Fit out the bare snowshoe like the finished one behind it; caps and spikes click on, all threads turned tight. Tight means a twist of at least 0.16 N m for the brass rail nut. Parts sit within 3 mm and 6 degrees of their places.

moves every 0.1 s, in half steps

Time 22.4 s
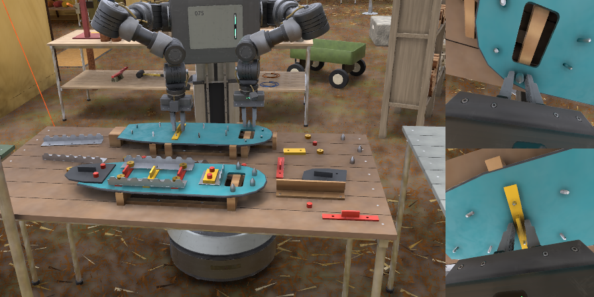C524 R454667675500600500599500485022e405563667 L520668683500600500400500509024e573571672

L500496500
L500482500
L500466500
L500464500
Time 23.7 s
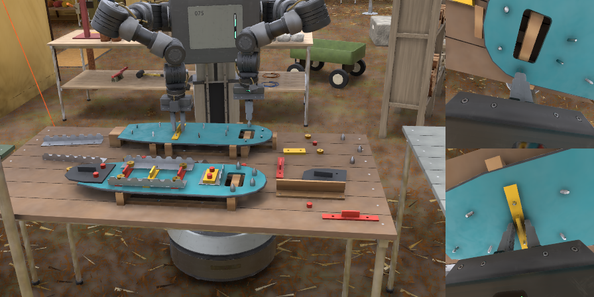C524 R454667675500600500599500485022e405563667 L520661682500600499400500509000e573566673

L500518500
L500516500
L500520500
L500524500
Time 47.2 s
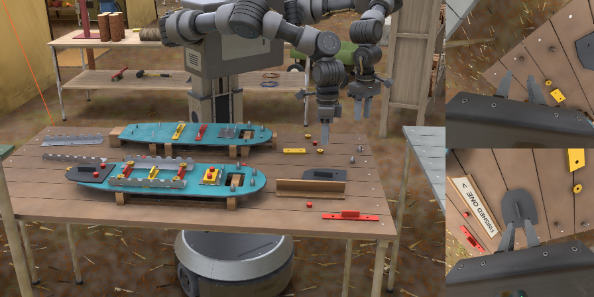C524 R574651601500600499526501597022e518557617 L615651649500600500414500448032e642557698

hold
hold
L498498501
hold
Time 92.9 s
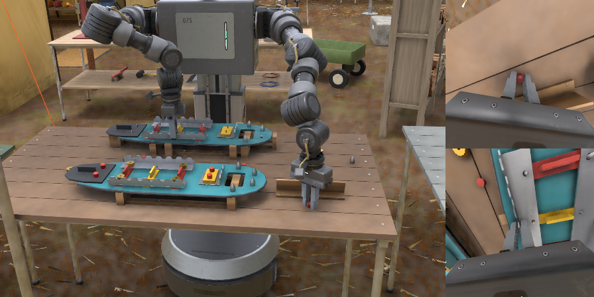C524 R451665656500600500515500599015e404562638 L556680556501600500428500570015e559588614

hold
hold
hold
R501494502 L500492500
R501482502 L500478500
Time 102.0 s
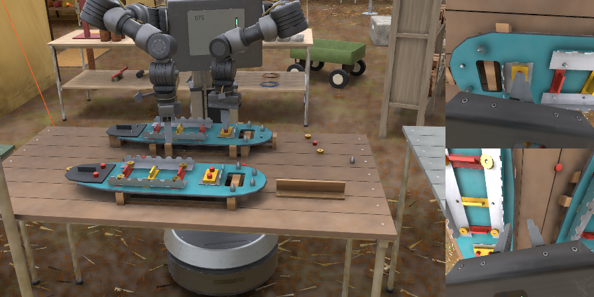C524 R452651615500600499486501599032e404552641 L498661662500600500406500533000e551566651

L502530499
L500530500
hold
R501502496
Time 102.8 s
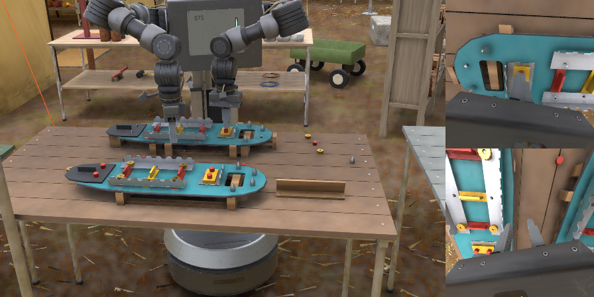C524 R457651615500600500486500599032e408551641 L500658661500600500406500533000e552564651

R586498513 L572436477
R599498515 L603462467
R607500514 L621486457
R609502512 L628496453
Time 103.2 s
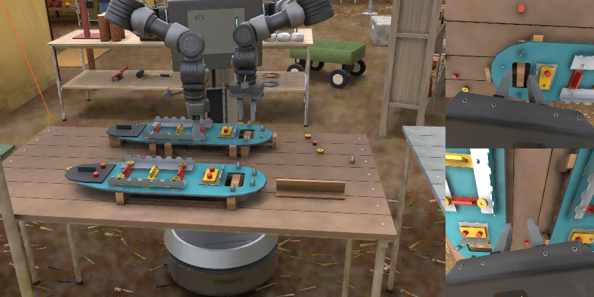C524 R477651618500600500486500599032e423553638 L520651654500600500406500533032e572557654

R609500514 L628500455
R607500514 L625498458e609494541
R608502516 L623498459e602494545
R605508515500500500500 L625498456e593496548
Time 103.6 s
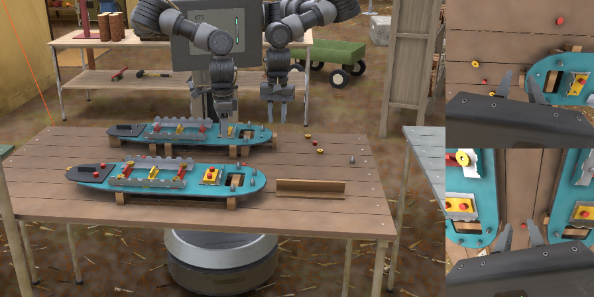C524 R499651621500600500486500599032e443555639 L545651645500600500406500533032e595556662

R594526512 L625500456e585502549
R576544509 L624500454e576500549
R546556506 L624500454
R520554502 L622500455
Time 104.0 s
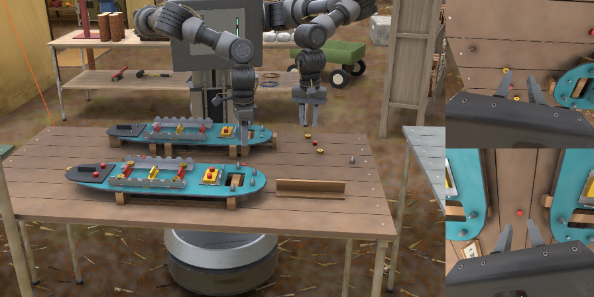C524 R512660622499600500486500599032e459563643 L570651636500600500406500533032e611556671

R502542499 L622500455
R500526500 L623500457
R500512500 L621510457
L614526462e516514512
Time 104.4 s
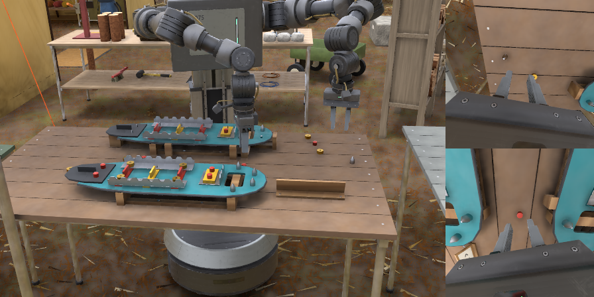C524 R512665622500600500486500599032e461567642 L594652627500600500406500533032e619558678

L581550472
L545564484
L515558493
L503540497
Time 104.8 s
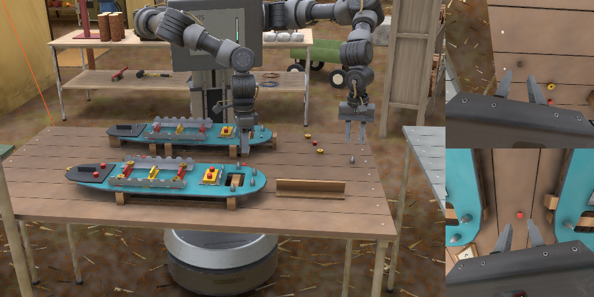C524 R512665622500600500486500599032e460567642 L603663624500600500406500533032e619565677

hold
L498506501
hold
hold
R500510500 L498510501
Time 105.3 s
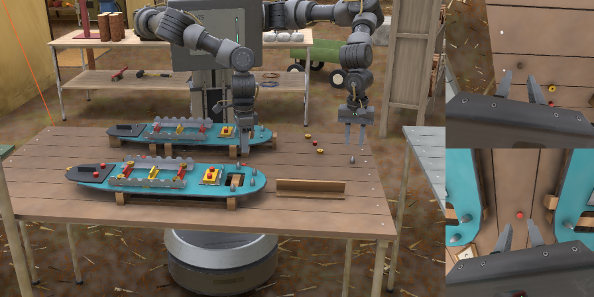C524 R512665622500600500486500599032e460567642 L603664624501600500406501533032e619566676

R498520501 L498522501
R499538503 L498540501
R500550500 L499552498
R501558502 L499556498
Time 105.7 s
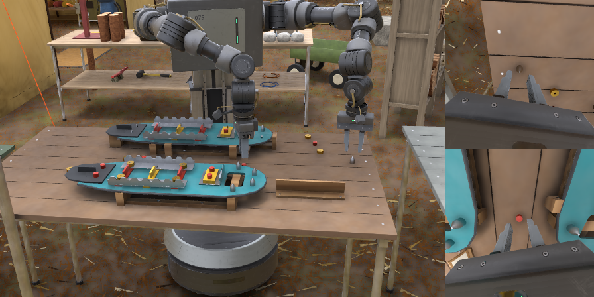C524 R512671623500600500486500599032e461572642 L603671624501600500406500533032e618571675

R500552500 L499554498
R500538500 L500540500
R500524500 L501524502
R498512501e496518499 L499510503498500501500
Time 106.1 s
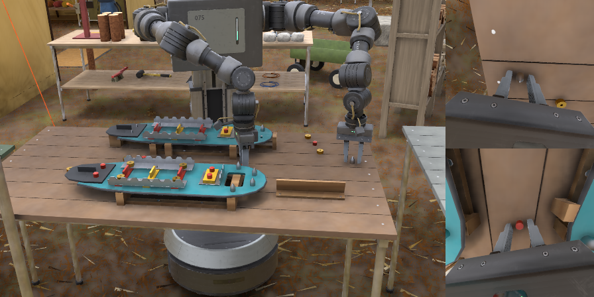C524 R512680622500600500486500599032e463578643 L603680624501600500406500533032e617576673

Re495514497 L498504501
hold
hold
R500500500
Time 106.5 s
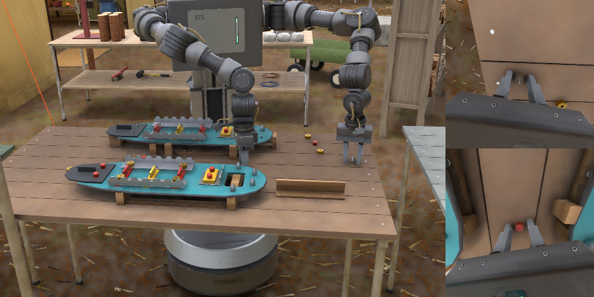C524 R512680623500600500486500599032e462580643 L603680624500600500406500533032e617576674

R500500500500500500468 L501500502500500500468
hold
L500500500
hold
hold
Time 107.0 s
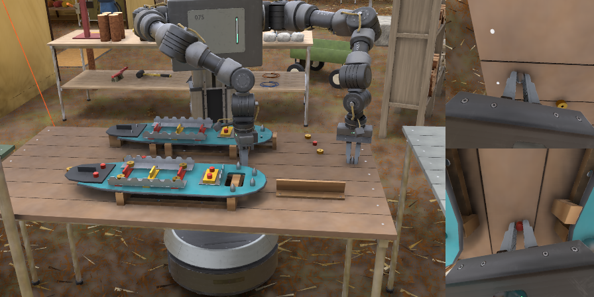C524 R512680623500600500486500599015e462580643 L603680624500600500406500533015e617576674

hold
R500492500 L500492500
R500478500 L500478500
R500450500 L500450500
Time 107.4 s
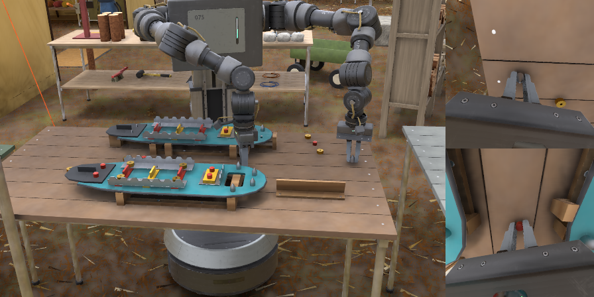C524 R512678622500600500486500599015e462579642 L603678624500600500406500533014e618575674

R500418500 L498418501
R498400501 L499398503
R499398503 L499398503
R499418503 L501418502
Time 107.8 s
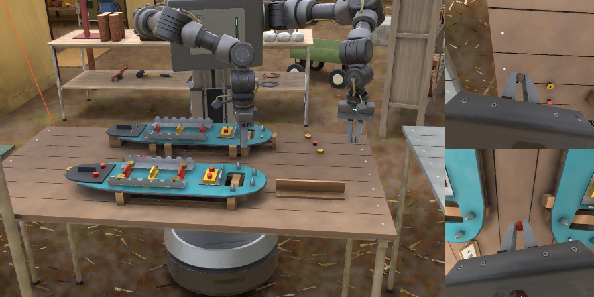C524 R512659623500600500486500599015e459566642 L603659624500600499406501533014e620565677

R500444500 L500444500
R500470500 L499468498
R502488499
hold
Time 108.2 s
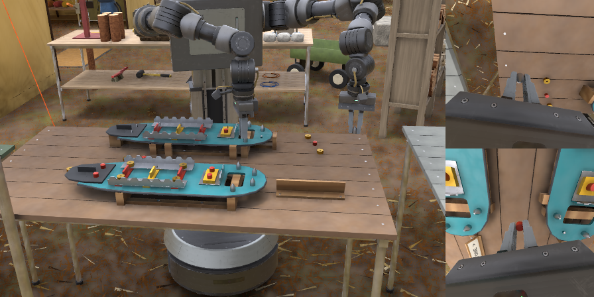C524 R512653623500600500486500599015e458560642 L603653624500600500406500533014e620560678

R500500500 L500500500
hold
B499500500
B490500494
B476500483
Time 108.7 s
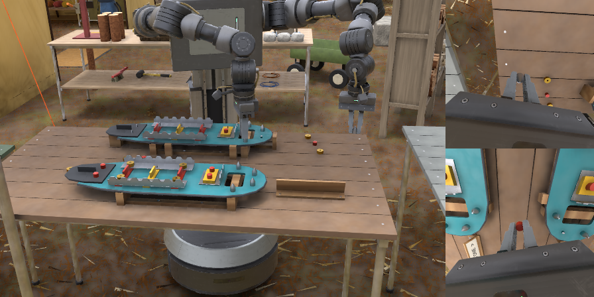C524 R512654624500600501485499599015e459560644 L603654626500600500405500533014e620560680

B461501467
R495492510 L495492510 B452503455
L490490509 B452503455
B460503464
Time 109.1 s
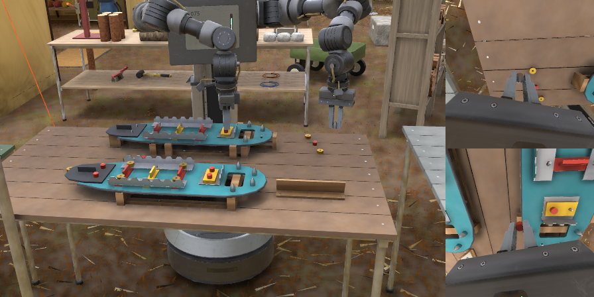C524 R497652644500600499495501600015e447560665 L587652637501600499409501542014e611560687

B475502477
hold
R508506491 L508510491
hold
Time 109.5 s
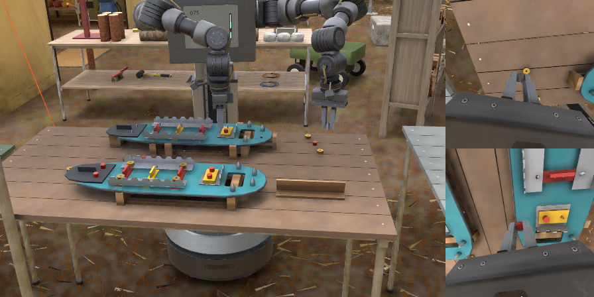C524 R493653646500600500498500600015e442560673 L584654636500600500411500545014e607560688

L499496503
hold
L499496504
hold
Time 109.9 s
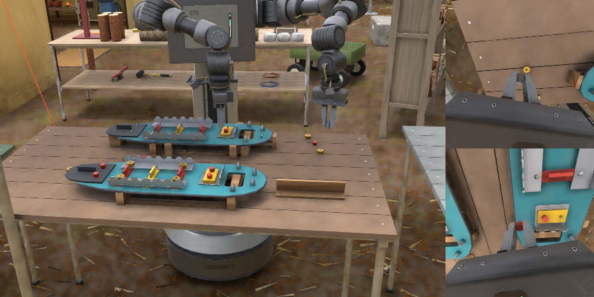C524 R494653647500600500498500600015e443560673 L584653637500600499410500544014e608560688

hold
hold
hold
hold
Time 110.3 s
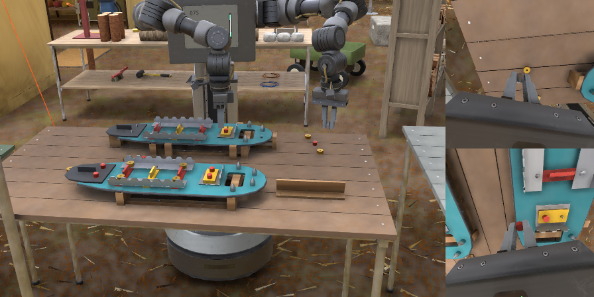C524 R494653647500600500498500600015e443560673 L584653637500600500410500544014e608560689

R485498505 L487498504500498500500 B500500500
R468500510 L470500510500496500500
R435498521 L437498520500490500500
R409498529 L409494529500486500500
